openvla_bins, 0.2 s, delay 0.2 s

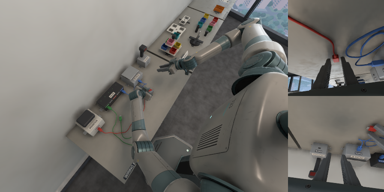R 124 -210 1014, -62 -2 78, -55 73 -42, 30. L 51 -46 1069, 40 -18 90, -80 -54 25, 30. Base. Camera 935, 4 -48 -88

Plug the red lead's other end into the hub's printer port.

128 128 128 128 128 128 59 128 128 128 128 128 128 0 128 128 128
